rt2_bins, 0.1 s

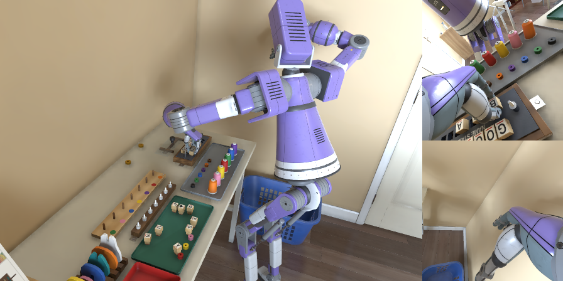R 452 -355 441, 0 0 -100, 100 0 0, 96, tips 15 -12 123, 21 106 124, 4 106 125, -13 107 122. L 384 255 47, 0 0 -100, 82 57 0, 9, tips 16 -29 124, 16 -61 126, 6 -45 62, -10 -43 55. Base. Camera -760 1061 893, 68 -55 -48, -59 -80 8

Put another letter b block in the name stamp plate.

0 128 128 128 128 128 128 0 128 128 128 128 128 128 128 128 128 128 128 128 127 128 126 128 128 128 255 128 128 128 128 128 128 128 128 128 128 128 128 128 128 128
